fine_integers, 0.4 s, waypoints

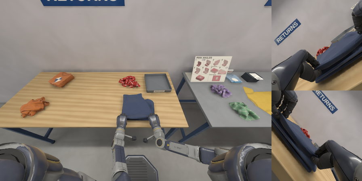R 451 -127 873, 68 -2 -74, 71 29 64, 0, tips 24 41 123, 21 57 127, 4 48 126, -12 47 122, -28 49 109. L 450 85 877, 67 -3 -74, -74 6 -67, 3, tips 15 -33 124, 22 -52 126, 4 -51 127, -14 -48 122, -28 -49 109. Base. Head 0 49. Camera 110 -2 1608, 66 0 -75, 0 -100 0
45083,-12702,87340,14853,19809,5509,0,2421,4130,12296,2068,5719,12715,374,4845,12622,-1245,4683,12181,-2768,4864,10933,44968,8535,87657,-17297,18512,-6983,319,1478,-3310,12360,2191,-5175,12612,448,-5083,12723,-1362,-4815,12225,-2772,-4856,10934,0,0,0,-13,8508

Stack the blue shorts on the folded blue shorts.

44750,-12764,87165,14906,19864,5440,0,1921,6630,11095,1968,3619,11815,474,4245,12122,-1245,5183,12181,-2868,5364,10933,44645,8585,87387,-17391,18550,-6929,0,1879,-6409,11060,1891,-3376,11712,448,-4182,12023,-1261,-4713,12024,-2872,-5356,10934,3,3,1,15,8508
